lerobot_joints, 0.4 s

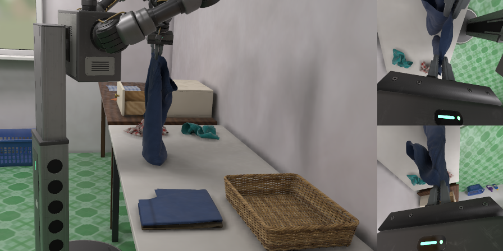R joints 120 23 -85 139 -62 12 143, 352 -37 483, 11 39 -91, -96 27 -1, 4. L joints 131 14 -97 122 -65 34 -82, 378 59 501, -2 -7 -100, -96 27 0, 10. Torso joints 852. Base. Camera -455 -1827 666, 47 85 -24, 88 -47 6
{"right_j1.pos": 120.4, "right_j2.pos": 22.7, "right_j3.pos": -84.9, "right_j4.pos": 139.2, "right_j5.pos": -62.0, "right_j6.pos": 12.1, "right_j7.pos": 142.9, "right_grip.pos": 4, "left_j1.pos": 130.7, "left_j2.pos": 14.4, "left_j3.pos": -97.1, "left_j4.pos": 121.8, "left_j5.pos": -65.4, "left_j6.pos": 34.4, "left_j7.pos": -81.7, "left_grip.pos": 9, "t1.pos": 852.1, "forward.pos": 0.0, "left.pos": 0.0, "turn_left.pos": 0.0}

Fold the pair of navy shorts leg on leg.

{"right_j1.pos": 120.1, "right_j2.pos": 21.6, "right_j3.pos": -84.8, "right_j4.pos": 138.1, "right_j5.pos": -61.9, "right_j6.pos": 12.3, "right_j7.pos": 141.6, "right_grip.pos": 4, "left_j1.pos": 130.8, "left_j2.pos": 15.9, "left_j3.pos": -97.0, "left_j4.pos": 123.2, "left_j5.pos": -65.6, "left_j6.pos": 34.3, "left_j7.pos": -80.5, "left_grip.pos": 6, "t1.pos": 852.2, "forward.pos": 0.0, "left.pos": 0.0, "turn_left.pos": -1.9}
